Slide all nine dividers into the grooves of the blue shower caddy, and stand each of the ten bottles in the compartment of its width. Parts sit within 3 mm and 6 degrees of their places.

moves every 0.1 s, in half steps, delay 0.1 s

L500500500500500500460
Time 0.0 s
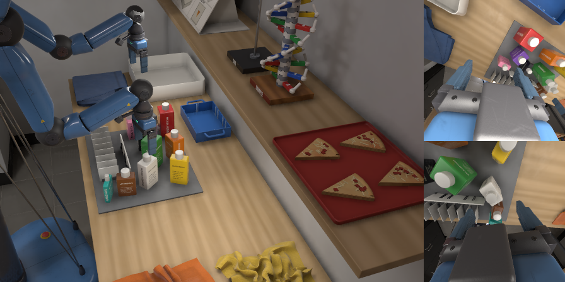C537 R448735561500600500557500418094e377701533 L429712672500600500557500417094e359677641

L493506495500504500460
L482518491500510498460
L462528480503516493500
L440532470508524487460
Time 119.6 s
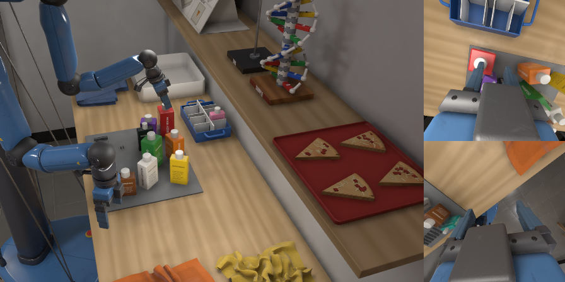C537 R430740479500600500480500402094e361705511 L459742642529595511536500407046e369707623

L420528481497480507500
L439526486497484505500
L460522491497486505500
L481518495
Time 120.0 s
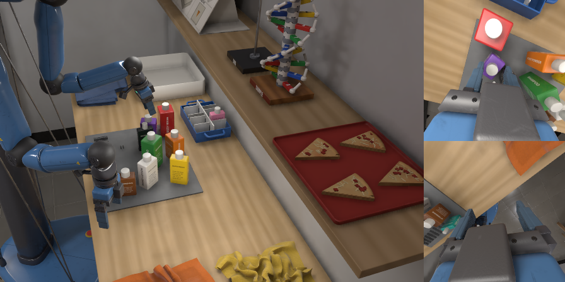C537 R430740479500600500480500402094e361705511 L443747639523596513549500413046e352705621

L496514499
hold
hold
L500500500
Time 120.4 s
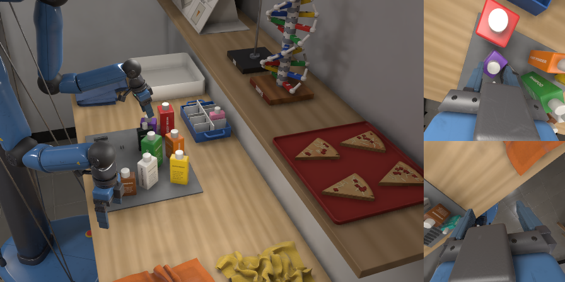C537 R430740479500600500480500402094e361705511 L442750638522597513551500414046e350705621

hold
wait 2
L500512502
L500526502
L500532500
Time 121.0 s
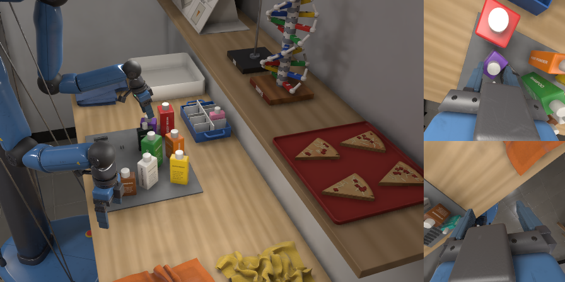C537 R430740479500600500480500402094e361705511 L442752638522597513551500414046e350705621

L500530500500500500460
L498518500500500500460
L498506500500500500460
hold
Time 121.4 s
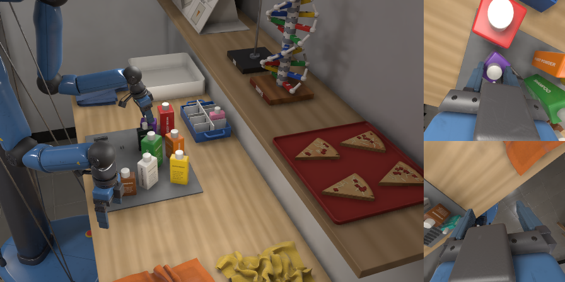C537 R430740479500600500480500402094e361705511 L442757638522597513551500414039e350705621

L500500500500500500468
hold
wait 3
L500484500
L498464502
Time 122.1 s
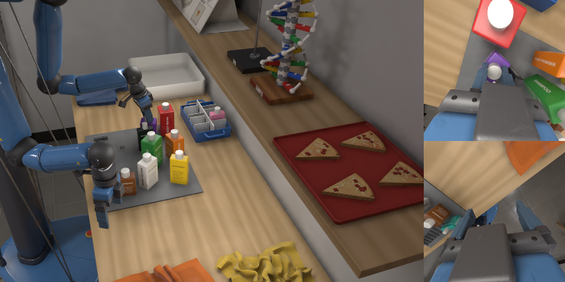C537 R430740479500600500480500402094e361705511 L442757638522597513551500414031e350705621

L497436509500496500500
L495412519500494500500
L490406536500492498500
L487414555502490498500
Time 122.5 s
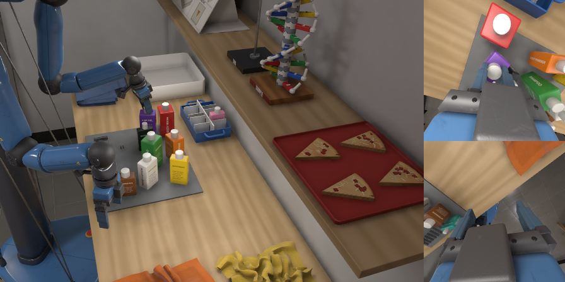C537 R430740479500600500480500402094e361705511 L441744640521597513553500415031e351705620

L484432576502490500500
L487448589500490500500
L499466589500490500500
L516482581502492500500
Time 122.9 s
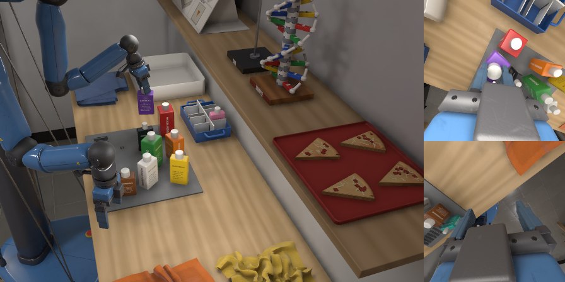C537 R430740479500600500480500402094e361705511 L438729656521597514559499419031e359706619

L540494570502494502500
L563502562500492500500
L582506555500492500500
L593508547502492500500
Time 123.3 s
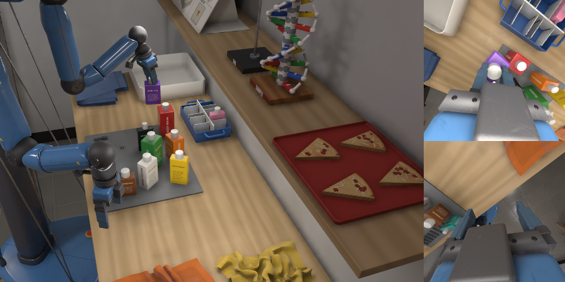C537 R430740479500600500480500402094e361705511 L446727672520597516563500423031e373707626

L598508542502492500500
L598508538500492498500
L600508538500492498500
L599510536502492498500
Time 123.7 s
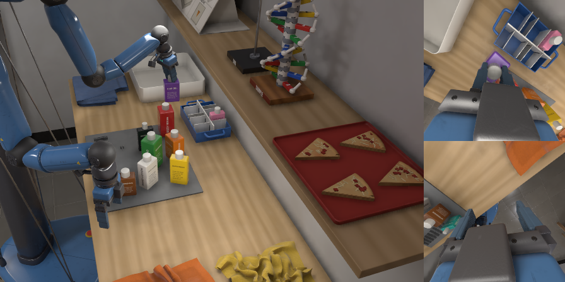C537 R431740479500600500480500402094e361705511 L467730682518597517568500427031e391703636

L601510534502492498500
L599510534500492500500
L594510531500494500500
L586510526500494498500
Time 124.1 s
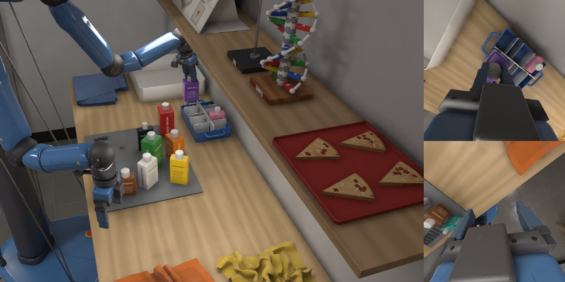C537 R430740479500600500480500402094e361705511 L489733690517597519573501431031e409694644

L568508521500494498500
L551508516502496498500
L528508508
L511506502500498500500
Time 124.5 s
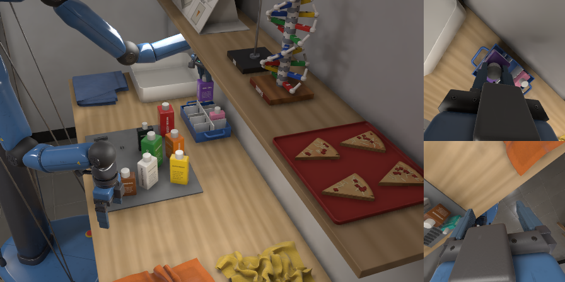C537 R431740479500600500480500402094e361705511 L505736695517597519575500434031e423684649

L502504500
hold
hold
hold
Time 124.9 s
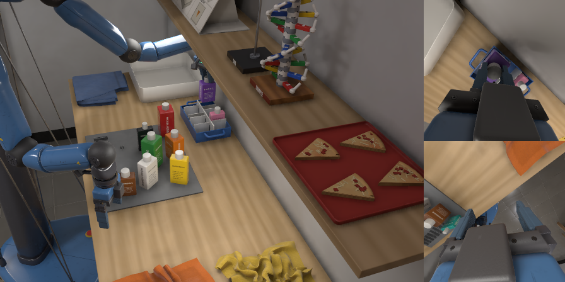C537 R430740479500600500480500402094e361705511 L506737695516597519576500435031e424682650

hold
L500508500
L500520500
L498528500
L498534500
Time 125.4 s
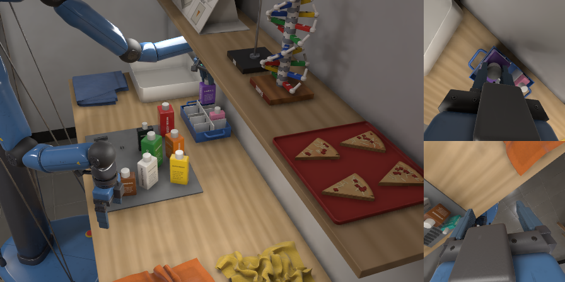C537 R430740479500600500480500402094e361705511 L506741695516597519576500435031e424682650

L498540500
L500546500
L500548498
L498544498
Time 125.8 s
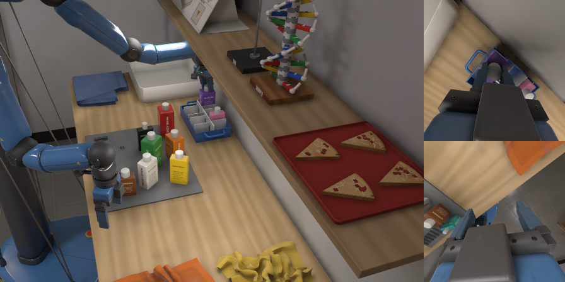C537 R430740479500600500480500402094e361705511 L506751695516597519576500435031e425682650

L498532500
L500518500500500500515
L500506500
hold
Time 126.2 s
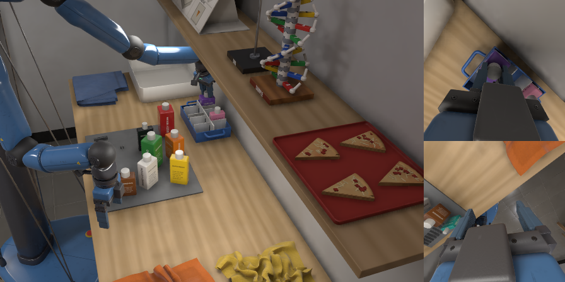C537 R431740479500600500480500402094e361705511 L506757695516597520576500435032e427680651

L498500498
hold
hold
hold
L500484500
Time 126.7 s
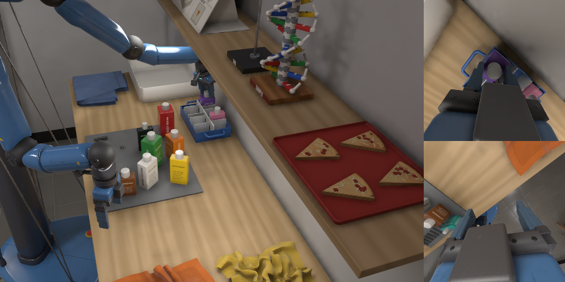C537 R430740479500600500480500402094e361705511 L506757695516597519576500435046e427679651

L498470498
L495468497500498498500
L492470491502496498500
L479474473504492499500
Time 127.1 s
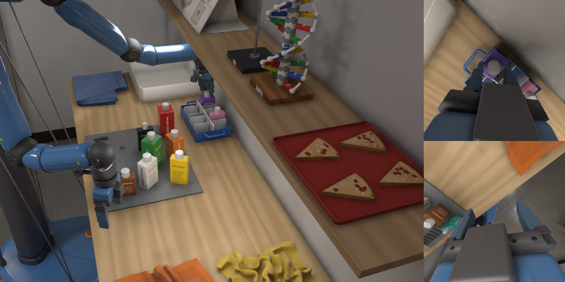C537 R430740479500600500480500402094e361705511 L506752695517597520576500436046e425682650

L465476451504488497500
L451478435504486497500
L441476425504486497491
L436478422504484497500
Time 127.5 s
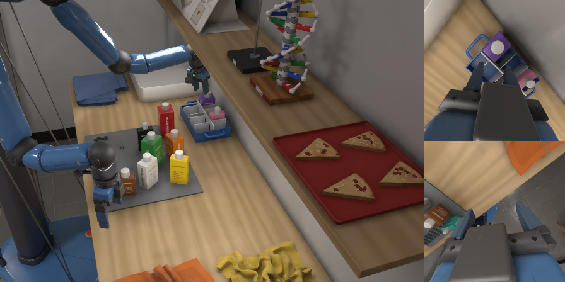C537 R431740479500600500480500402094e361705511 L497746683517596524582500442046e415692642

L436482422506484497500
L436484422506484497500
L434486422504484499500
L430490425504484499500
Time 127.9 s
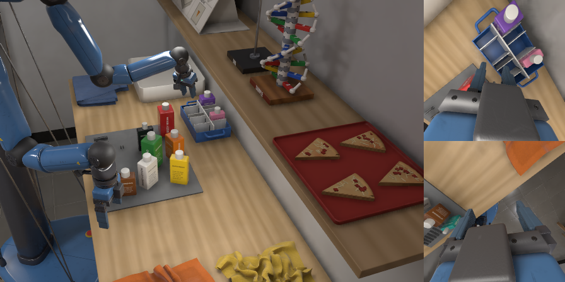C537 R430740479500600500480500402094e361705511 L483742666516594530588500453037e399701631

L429494427506484499500
L427498427506484499500
L427502427504484497500
L427504427504484497500
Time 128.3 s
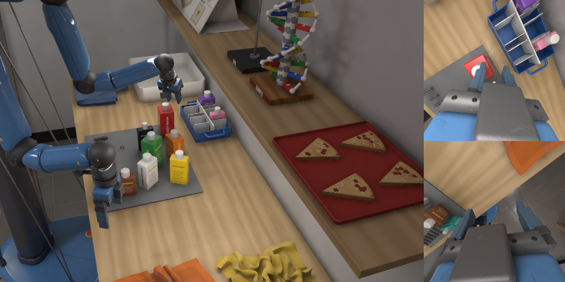C537 R430740479500600500480500402094e361705511 L467741650514593535593500463037e384705624

L427506427506484499500
L429508427506484501500
L431510426506484499500
L436510432504484499500
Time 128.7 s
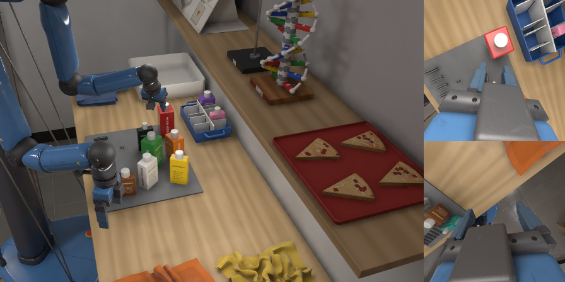C537 R430740479500600500480500402094e361705511 L451742634511591541597500475037e370707623

L444512443504484499500
L458514458504488499500
L473516472502492502500
L487516484500494502500
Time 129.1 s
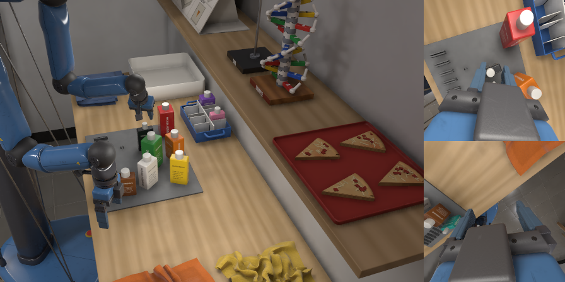C537 R430740479500600500480500402094e361705511 L440744623507589545599500485037e363707625

L497512494
L500506500
hold
L500500500
